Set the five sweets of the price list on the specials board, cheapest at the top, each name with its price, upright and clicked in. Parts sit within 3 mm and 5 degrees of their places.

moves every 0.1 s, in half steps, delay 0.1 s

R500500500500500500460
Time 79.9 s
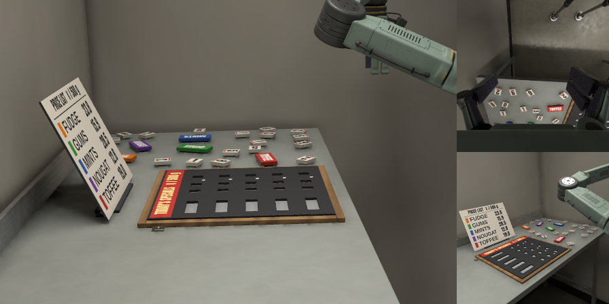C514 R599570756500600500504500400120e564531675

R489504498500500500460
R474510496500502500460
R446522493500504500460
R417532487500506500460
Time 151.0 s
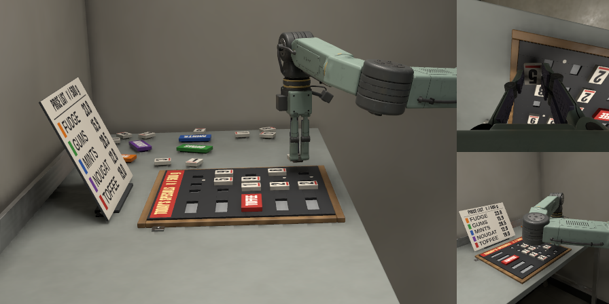C514 R541607684499600500511501401031e576558601

R508514479498514499500
hold
hold
hold
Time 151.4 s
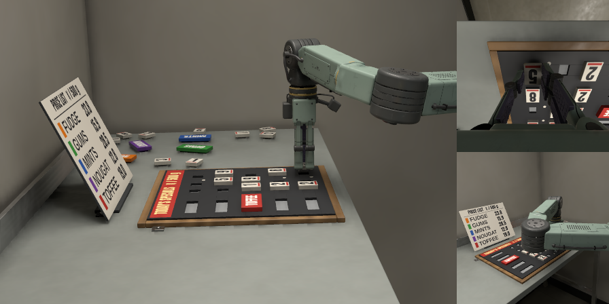C514 R544610678500600500497500400031e580560596

R500506500500498500500
R500510500
R500514500500498500500
R500518500
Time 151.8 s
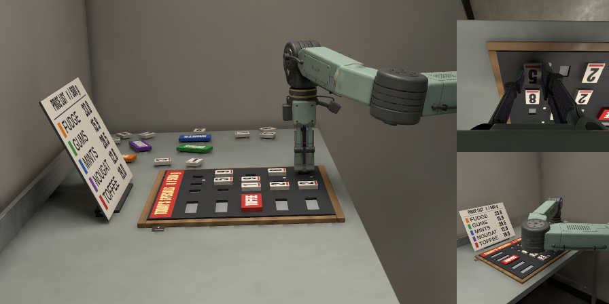C514 R544611678500600500498500400031e580560597

R500524500
R500528500
R500532500
hold
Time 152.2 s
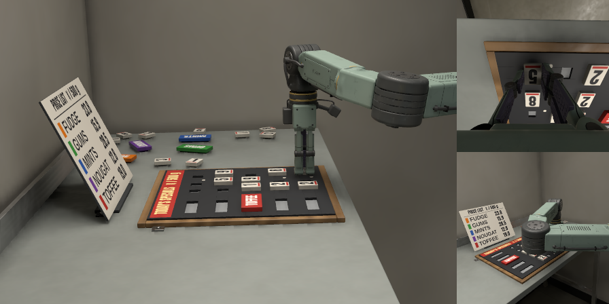C514 R544613678499600500499500400031e580562596

R500516500
R500500500
R500496500
hold
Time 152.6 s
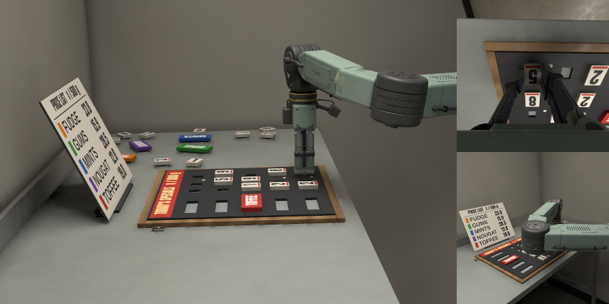C514 R544613678499600500499500400031e580562596

hold
R500498500501500498510
R500498500500500500508
R500498500498500499500
R500496500
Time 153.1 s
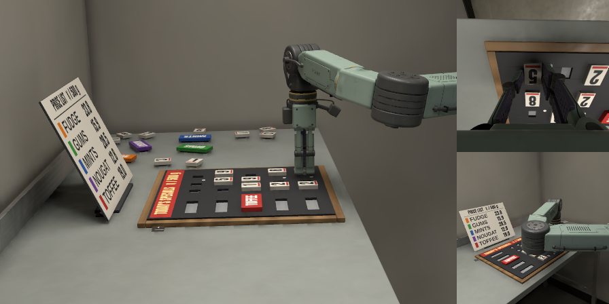C514 R544613678500600501499501400039e581562596

R500486500
R498474499500498500500
R490470497500490500500
R479472492500478500503
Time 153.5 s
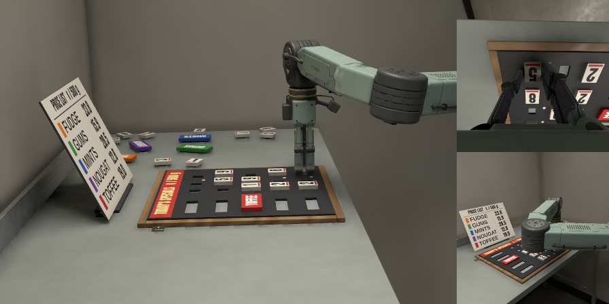C514 R543610678500600500499500400039e580560597

R462476486500460500500
R444478480500444500500
R433482476500432500500
R428488476500428500500
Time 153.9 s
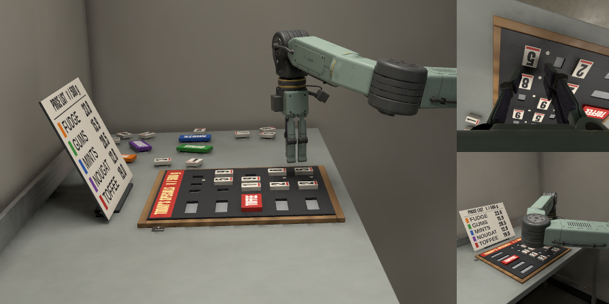C514 R536604676500600500526500404042e580556598

R428494476499426502500
R428498476499426502500
R431498475501430503500
R439500477501438503500
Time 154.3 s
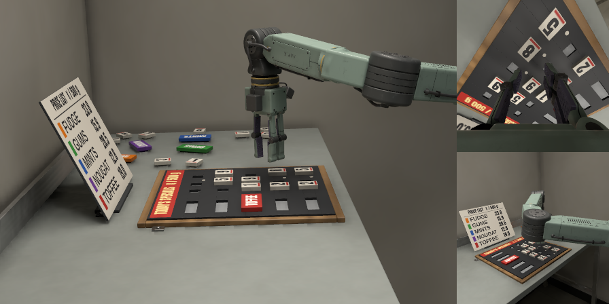C514 R520602670501600500573499432042e577552601

R454500484499452502500
R470500491499468502500
R486500496
R497500498500496500500
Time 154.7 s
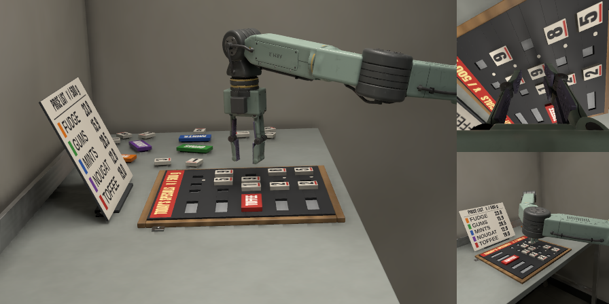C514 R510602667500600500593500463042e575551605

hold
hold
R500500500
B502497500
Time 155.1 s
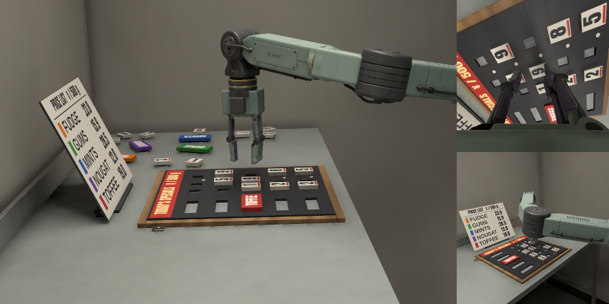C514 R510602666501600500593499464042e575551605

B505491500
B509484500
B512477500
B516472500
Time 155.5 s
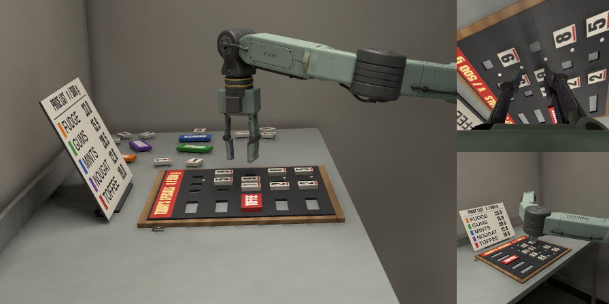C514 R507602671500600500593500464042e573551608

B519467500
B521463500
B522460500
B523458500
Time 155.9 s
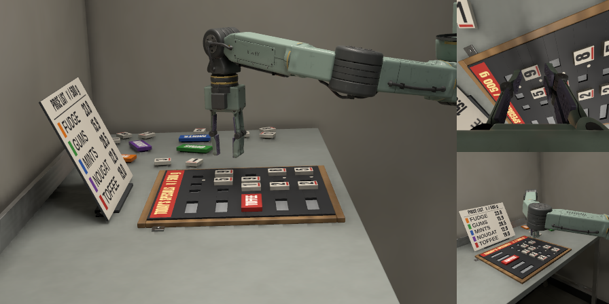C514 R498602685500600500593500464042e565551621

B523458500
B522459500
B521461500
B520465500
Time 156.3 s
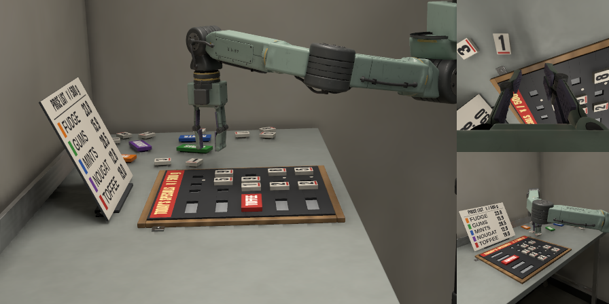C514 R488602702501600500593499464042e554551639

B518468500
B515473500
B512479500
B509484500
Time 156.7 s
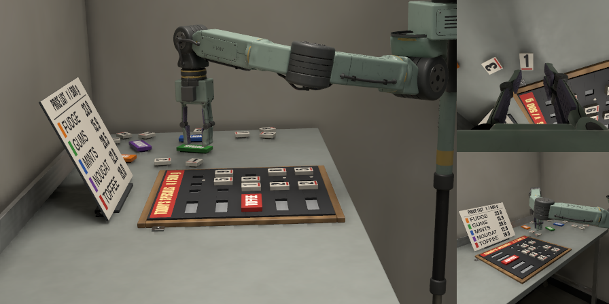C514 R480602715501600500593499464042e546551652

B505491500
hold
hold
hold
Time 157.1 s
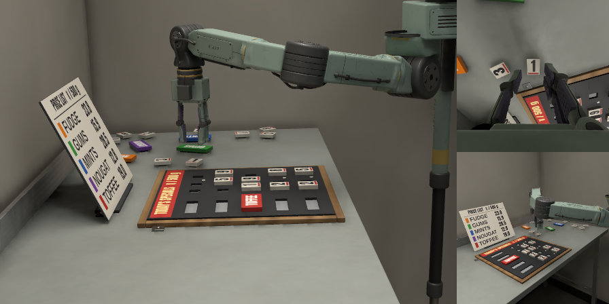C514 R478602718500600500593499464042e543551657

hold
hold
hold
R500510500
R500520500
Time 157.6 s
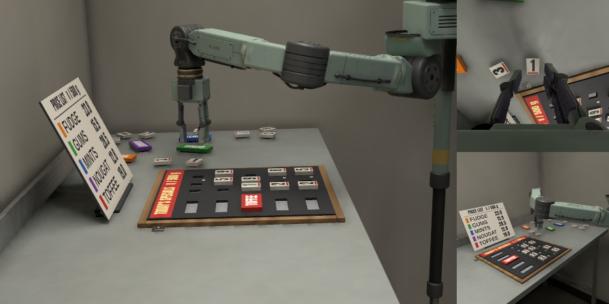C514 R478602718500600500593500464042e543551657

R499530497
R499536497
R501536498
R501534498
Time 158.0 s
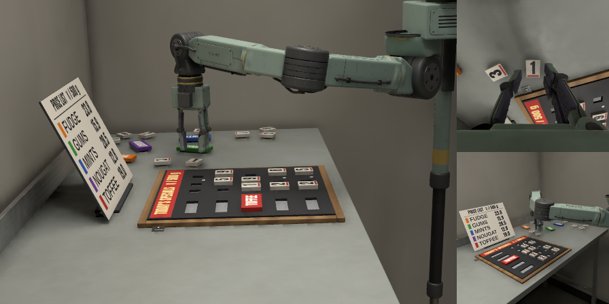C514 R478608718500600500593500464042e543554656

R500528500
R500524500500498500481
R500514500
R500506500
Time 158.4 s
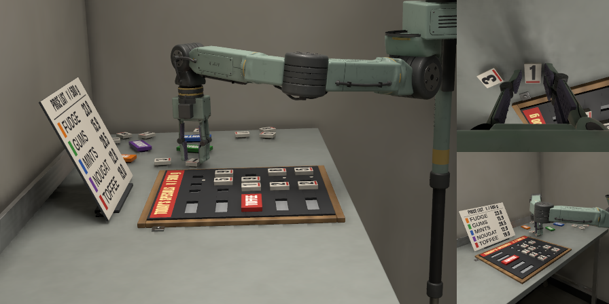C514 R478614718501600500594499465042e543557655

hold
R500500500
hold
hold
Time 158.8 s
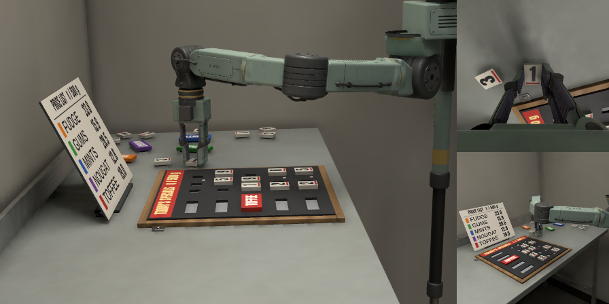C514 R478615718500600500594500465031e543558655

hold
hold
R500484500
R499470497
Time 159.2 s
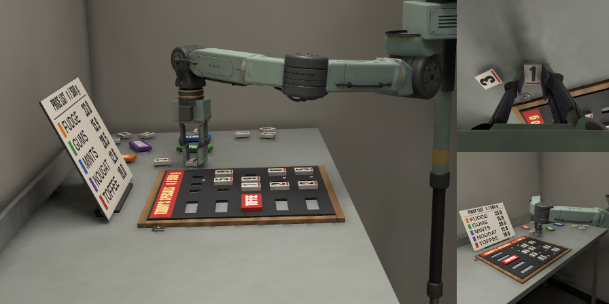C514 R478615718500600500594500465031e543558655

R500464488500492500500
R501468475500480500500
R502470454500464500500
R503474437500448500500
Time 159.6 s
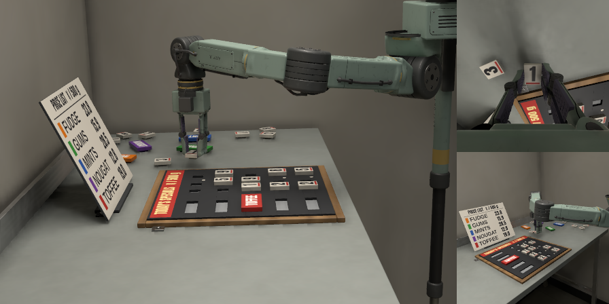C514 R478608715500600500596500471031e544554654

R504480423500436500500
R504486416500432500500
R503492413498430499500
R504496416498430499500
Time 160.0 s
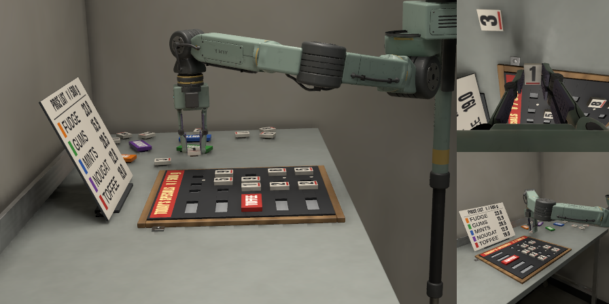C514 R479604700500600500599500515031e552551647

R503500413498428499500
R503500413500430500500
R504502412499430502500
R504504412499430502500
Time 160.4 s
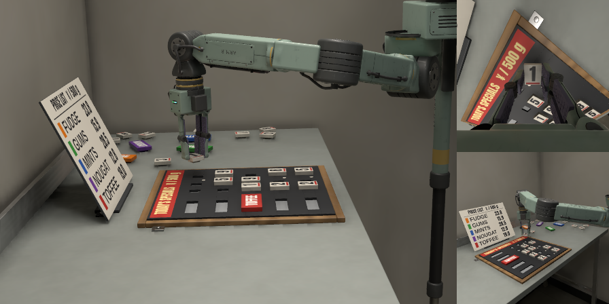C514 R479603681501600500578499562031e560549641

R504508416498432499500
R503510418498432499500
R504514420499434502500
R503518429499442502500
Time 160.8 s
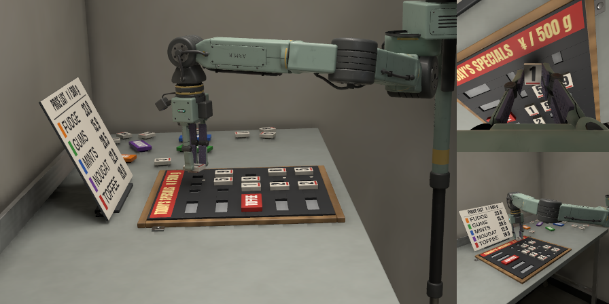C514 R480605663501600500537500593031e566549636

R502520445500456500500
R502520466500472500500
R500512484498486499500
R500504496
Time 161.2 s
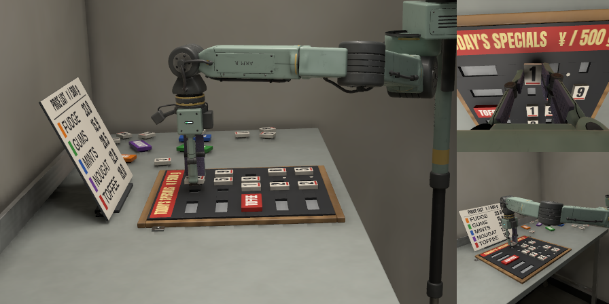C514 R481609651500600500504500600031e570550634

hold
hold
R498506499
R498512499
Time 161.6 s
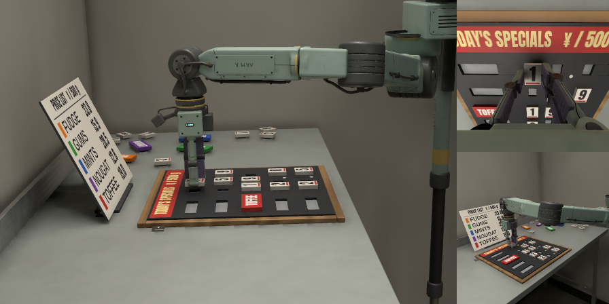C514 R481610650501600500502500600031e569550634

R498516499502500501500
R500518500
R500528500
R500536500
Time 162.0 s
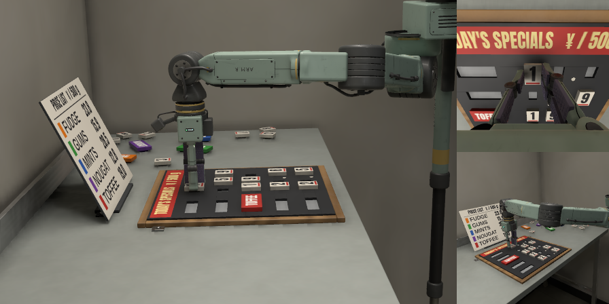C514 R481613650500600500502500600031e570552633

R500542500
hold
R500520500
R500500500
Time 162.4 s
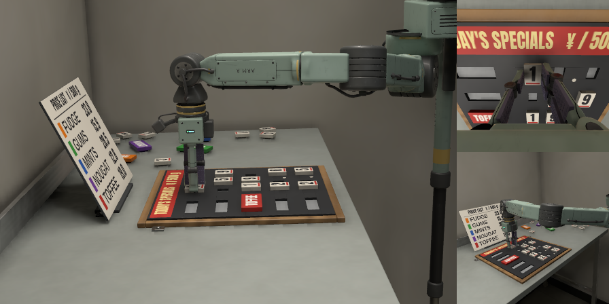C514 R481613650499600500502500600031e569552633

R500496500
hold
hold
R500496500498500499510
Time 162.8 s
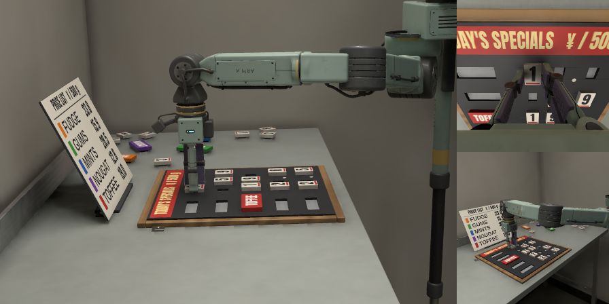C514 R481613650500600500502500600031e570552633

R500498500500500500508
R500498500
R500498500
R500488500
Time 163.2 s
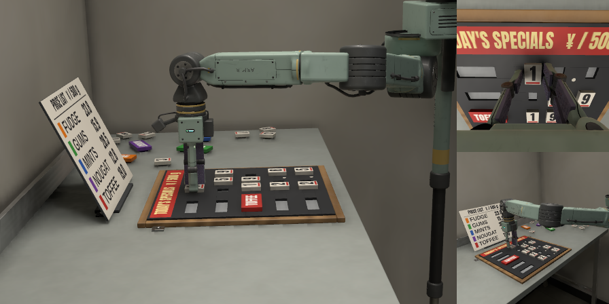C514 R481613650500600500502500600039e570552633

R501476503
R500472516498502499500
R497476536498504499513
R496478565500508500500e481494512
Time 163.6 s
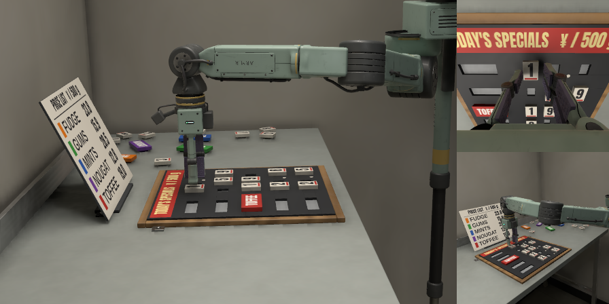C514 R481608652500600500503500600039e570550634

R497482590501510498500
R497486606501510498500
R495490614500512500500
R495494621500512500500
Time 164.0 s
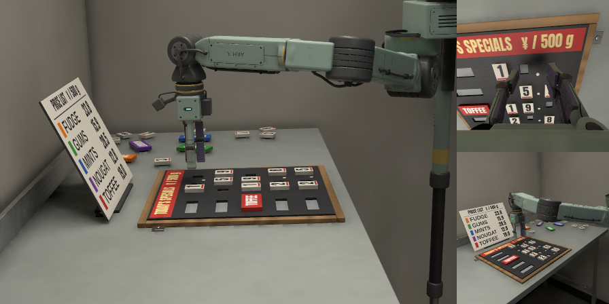C514 R480604672501600500510500599052e564548638

R496498619500512500500
R494500618502512501500
R496500619502514501500
R495500621500514500500
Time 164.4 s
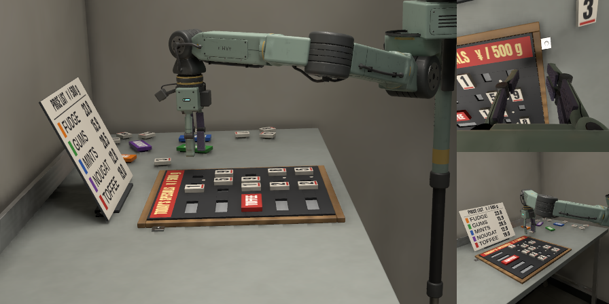C514 R479604698500600500519500598052e555546646

R495500621500512500500
R496502619503512499500
R496504619503512499500
R496508619500512500500
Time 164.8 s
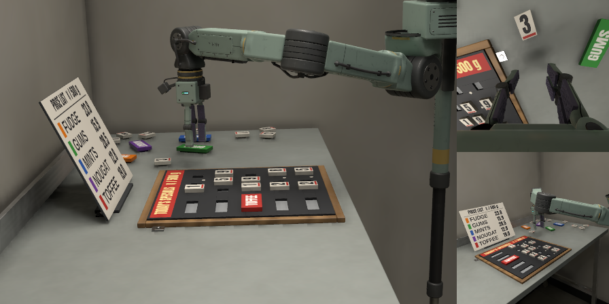C514 R478604724501600500529500596052e543545658

R494512618500512500500
R494514611502512501500
R496516600502512501500
R498518573
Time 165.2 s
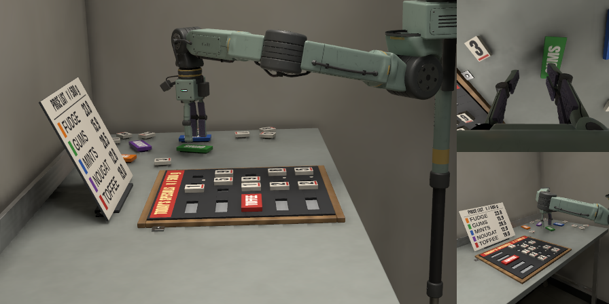C514 R476606748501600500537500593052e533547675

R499520548502504501500
R498514522
hold
hold
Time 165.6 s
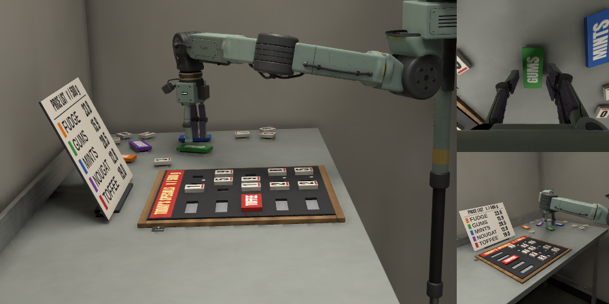C514 R476610757501600500540500592052e529549684

hold
hold
R500512500500502500500
R502526501500504500500
R502528501
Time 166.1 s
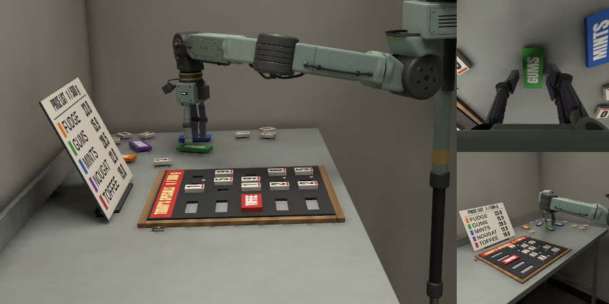C514 R476610757500600500540500592052e529549684

R500520500500500500480
R500512500
R500506500
hold
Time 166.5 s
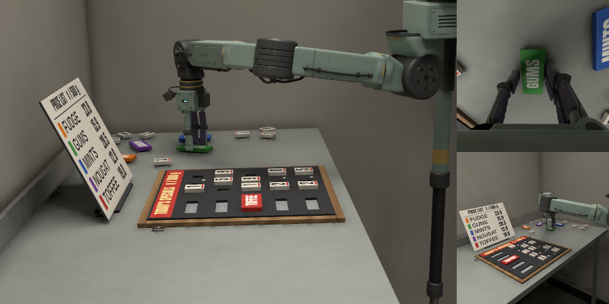C514 R476615757501600500541500591046e529551684

hold
R500486500
R499470497500502500500
R501462482499504502500
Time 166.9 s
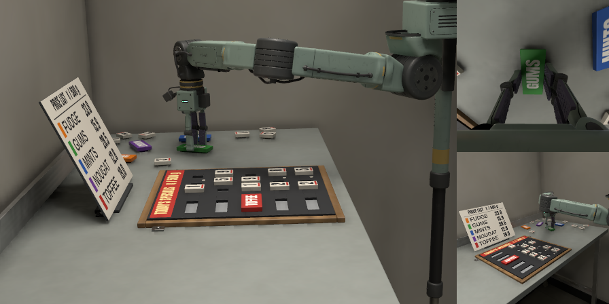C514 R476614757501600500541500591041e529551684

R506464464500508500500
R510470433500516500500
R514476408500524500500
R515480390500528500500e543500414
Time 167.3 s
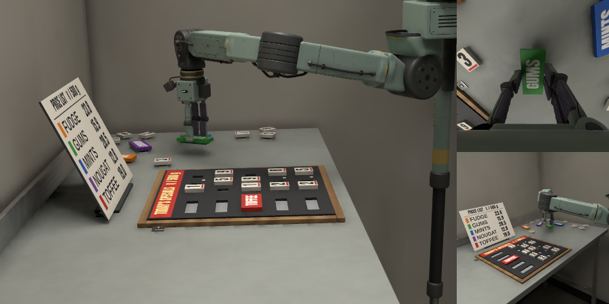C514 R477607750500600500547500588041e532547677

R516484381499530497500
R517492379499530497500
R518496378498530499500
R518500373498530499500
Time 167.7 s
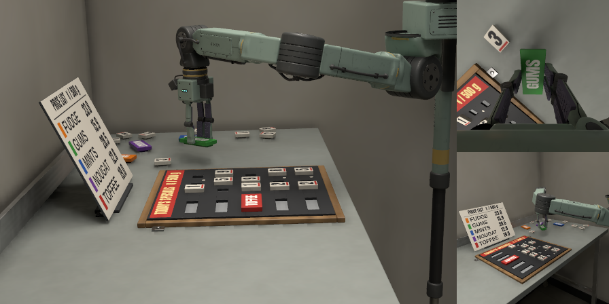C514 R481604725500600500565500576041e542547659

R518500378500530500500
R516502377500530500500
R516500377498530499500
R516500377499530497500
